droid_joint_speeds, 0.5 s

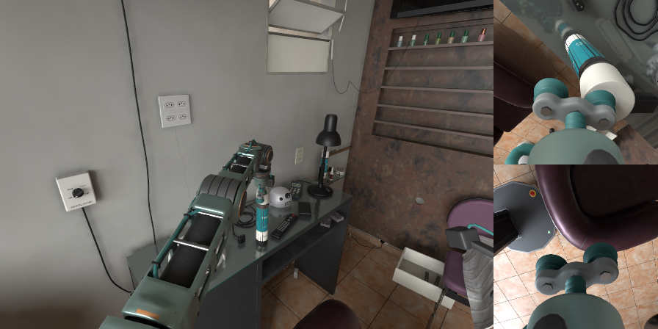R joints 144 6 68 95 62 -50 98, 454 10 385, 3 9 -100, 100 -7 2, 40. L joints 111 32 -18 24 -18 -72 -74, 669 641 258, 15 11 -98, 82 55 19, 0. Torso joints 691. Camera 111 71 711, 60 71 -37, 76 -65 0

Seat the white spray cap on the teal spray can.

[0.00, -0.01, 0.00, -0.01, 0.00, 0.00, 0.00, 0.00, -0.12, 0.02, 0.10, -0.14, 0.07, -0.03, -0.06, 1.00, 0.000]
